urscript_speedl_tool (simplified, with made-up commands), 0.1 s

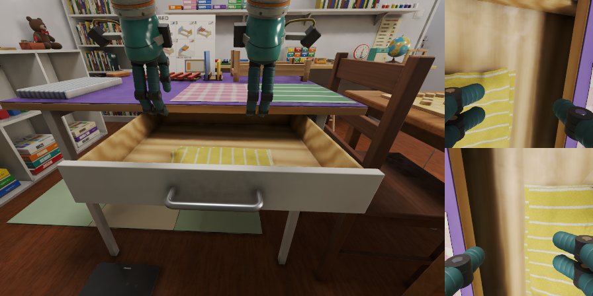R 66 90 381, 2 92 40, -5 40 -92, 61, tips 0 -40 146, 12 38 147, -12 38 146. L -125 91 389, 0 92 40, 3 -40 92, 61, tips 0 40 145, 12 -38 147, -12 -38 147. Base. Head 3 29. Camera 917, 0 48 88, 100 0 0

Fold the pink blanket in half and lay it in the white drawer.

right: speedl(in_tool([-0.005, -0.030, 0.045, 0.33, -0.02, 0.01]), a=5)
right: rq_move(131)
right: set_thumb([0.000, 0.000, 0.000])
right: set_index([0.000, 0.000, 0.000])
right: set_middle([0.000, 0.000, 0.000])
left: speedl(in_tool([0.001, 0.034, 0.043, -0.33, -0.05, 0.03]), a=5)
left: rq_move(130)
left: set_thumb([0.000, 0.000, 0.000])
left: set_index([0.000, 0.000, 0.000])
left: set_middle([0.000, 0.000, 0.000])
set_base([0.000, 0.000, 0.00])
set_head([0.00, 0.00])
